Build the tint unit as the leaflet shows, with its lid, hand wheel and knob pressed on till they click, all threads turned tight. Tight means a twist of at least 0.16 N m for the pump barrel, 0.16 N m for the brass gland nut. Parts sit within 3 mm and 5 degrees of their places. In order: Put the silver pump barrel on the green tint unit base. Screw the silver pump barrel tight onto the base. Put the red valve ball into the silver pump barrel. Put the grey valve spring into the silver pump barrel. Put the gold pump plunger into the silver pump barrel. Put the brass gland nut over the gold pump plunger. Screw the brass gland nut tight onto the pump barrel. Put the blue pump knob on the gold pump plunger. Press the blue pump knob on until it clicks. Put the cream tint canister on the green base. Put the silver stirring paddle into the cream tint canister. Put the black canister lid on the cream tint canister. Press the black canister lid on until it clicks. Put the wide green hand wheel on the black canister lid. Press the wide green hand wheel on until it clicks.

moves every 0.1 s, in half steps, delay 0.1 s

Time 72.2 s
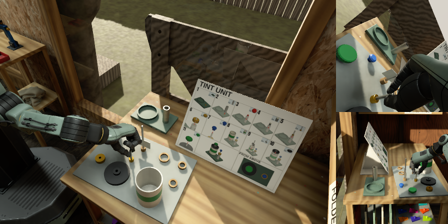C545 R477675376533594487556491582000t519544649i522568651m508552589r486548580e370641392

Rt501507498
Ri501494498m500500496r500500496
Rm500500496r500500497
Rm500500496r500500497
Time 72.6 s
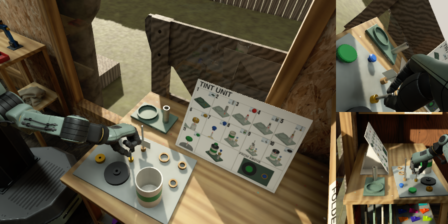C545 R477675376533594487556491582000t520544648i522567650m508553585r486548575e370641392

Rm500500496r500501497
R500496500
R500476500m500501497r500501498
R500452500
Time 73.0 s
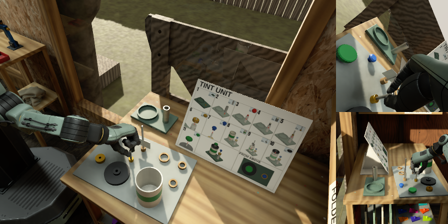C545 R477675376533594487556491582000t520545648i522567650m508553580r486549571e370641392

R500428500r500501498
R500408502
R505394508
R510390515
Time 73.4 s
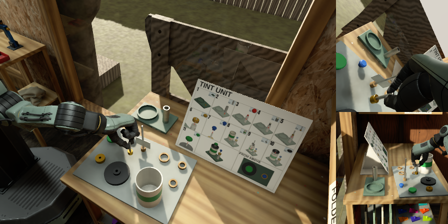C545 R477659376533594487556491582000t520545648i522567650m508554578r486550569e373638390

R517392528
R527398543
R539420564
R549444581
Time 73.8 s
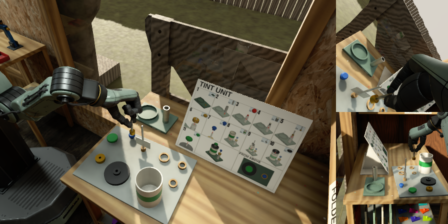C545 R480638381533594487556491582000t520545648i522567650m508554578r486551569e383631389

R557468594
R561486598
R561504598
R559516596
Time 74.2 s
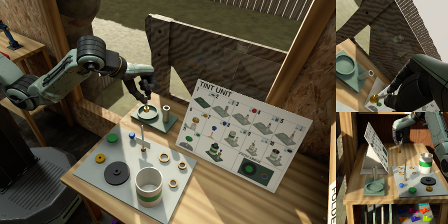C545 R493627402532594487556492582000t520545648i522567650m508554578r486551569e394624398

R559530594
R554544589
R542562570
R529574547
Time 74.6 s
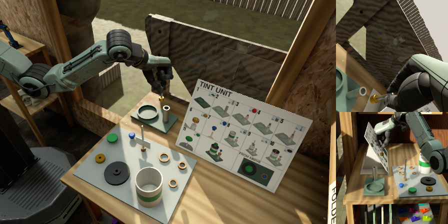C545 R506634423531594487556492582000t520545648i522567650m508554578r486551569e399620409

R515572525
R505556508
R500532498
hold
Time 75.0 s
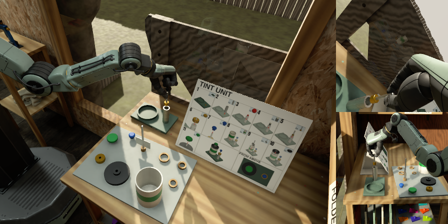C545 R511648430532594487556492582000t520545648i522567650m508554578r486551569e398622412

R498502498
R498502500500500498500
hold
hold
